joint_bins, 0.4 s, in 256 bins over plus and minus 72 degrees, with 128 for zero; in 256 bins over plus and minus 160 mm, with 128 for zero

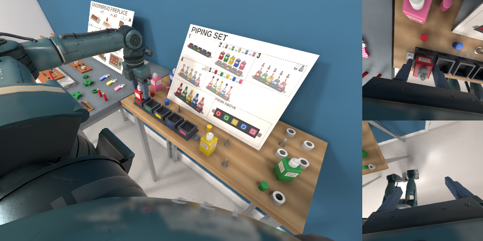R joints 119 80 -82 127 -63 115 -127, 287 -326 242, 0 0 -100, 0 -100 0, 110. L joints 104 88 -108 94 91 -87 6, 376 528 54, -1 -1 -100, 0 -100 1, 51. Torso joints 364. Base. Camera 90 54 433, 52 47 -72, 67 -75 0

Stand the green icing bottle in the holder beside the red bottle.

128 128 128 128 128 128 128 255 135 126 139 132 131 110 138 118 128 128 128 128
